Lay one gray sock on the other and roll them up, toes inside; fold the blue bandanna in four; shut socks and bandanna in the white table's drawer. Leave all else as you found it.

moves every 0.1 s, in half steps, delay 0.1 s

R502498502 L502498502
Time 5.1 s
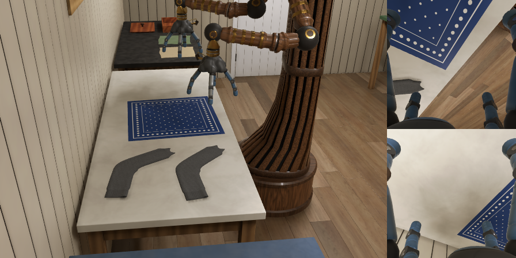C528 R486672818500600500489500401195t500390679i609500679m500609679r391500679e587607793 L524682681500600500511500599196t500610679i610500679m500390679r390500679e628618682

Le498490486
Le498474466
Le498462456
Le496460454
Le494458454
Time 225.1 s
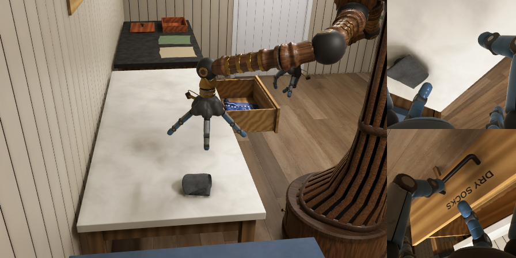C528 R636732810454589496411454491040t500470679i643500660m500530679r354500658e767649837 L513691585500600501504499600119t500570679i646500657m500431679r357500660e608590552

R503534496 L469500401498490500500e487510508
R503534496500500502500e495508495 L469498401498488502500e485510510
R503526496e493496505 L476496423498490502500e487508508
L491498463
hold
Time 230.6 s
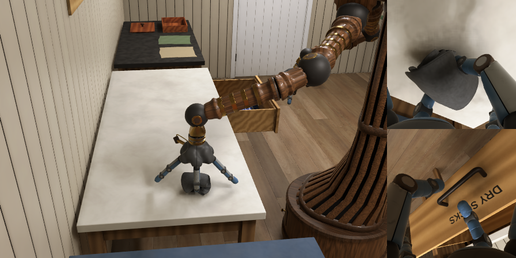C528 R636741809453588496412453491040t500470679i643500660m500530679r354500658e767652835 L504718548500600500503500600018t500514680i646500657m500476680r358500661e601611559

Lt500496498m500507497
Lt500492496i496500503m500513494r498500498
Lt500489494i493500506m500518491r502500502
Lt500488494i492500506r506500505
Li492500506r507500506
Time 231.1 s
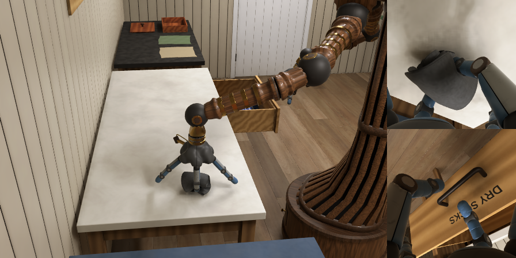C528 R636741809453588496412453491040t500470679i643500660m500530679r354500658e767652835 L504718548500600500503500600012t500510680i642500660m500479680r360500663e601611559

Li492500506r508500506
Li492500505r506500504
Li492500505r505500503
Li496500503r498500498
Li494500503r501500501
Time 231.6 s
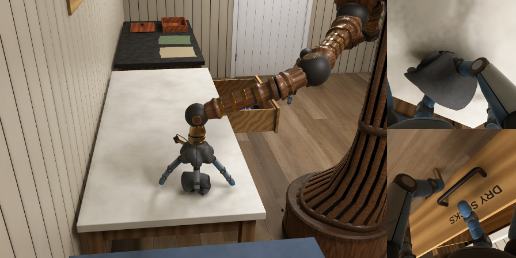C528 R636741809453588496412453491040t500470679i643500660m500530679r354500658e767652835 L504718548500600500503500600011t500509679i630500669m500479680r370500670e601611559

Li494500503r506500503
Li494500503r506500504
Li494500503r506500503
Li494500503r506500503
Li494500503r506500503
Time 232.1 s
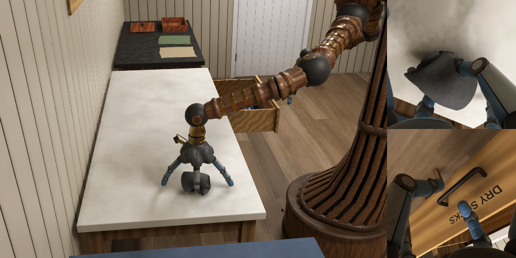C528 R636741809453588496412453491040t500470679i643500660m500530679r354500658e767652835 L504718548500600500503500600011t500509679i621500674m500479680r375500673e601611559

Li494500503r506500503
Li494500503r506500503
Li494500502r506500503
Li494500502r506500503
Li494500502r506500503
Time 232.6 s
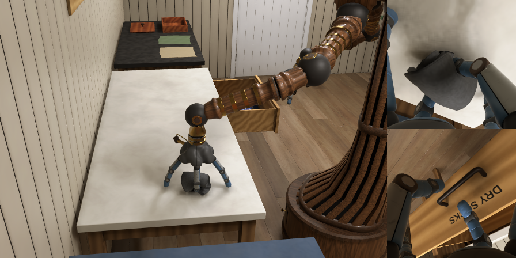C528 R636741809453588496412453491040t500470679i643500660m500530679r354500658e767652835 L504718548500600500503500600011t500509679i612500678m500479680r384500678e601611559

Li494500502r506500502
L502484502i494500502r506500502e500486498
L505454505i494500502r506500502e507468489
L505430507i494500502r506500502e512458484
L505422507i494500502r506500502e512456486
